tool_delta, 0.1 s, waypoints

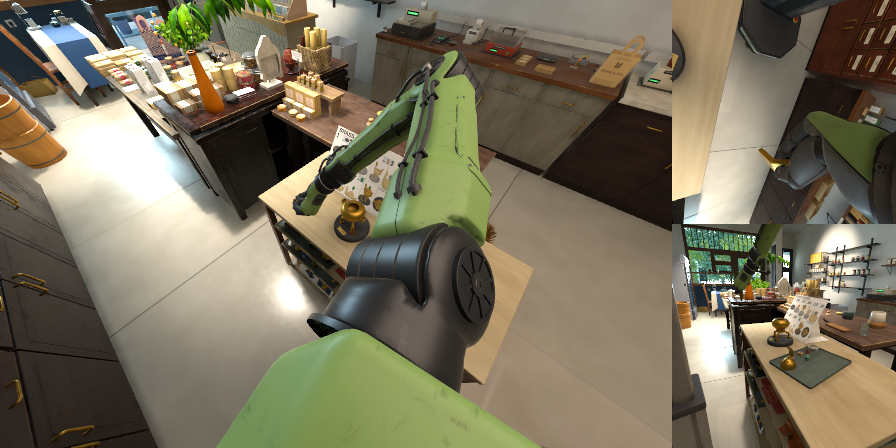R -127 563 504, -69 47 55, -17 63 -76, 2, tips 14 37 124, 23 54 126, 6 54 125, -10 43 56. Base. Head -58 54. Camera 872, 0 81 59, 100 0 0

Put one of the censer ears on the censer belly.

R523490496520510516498t501521491i498488495m499490495r500499500 B500500500 E501500
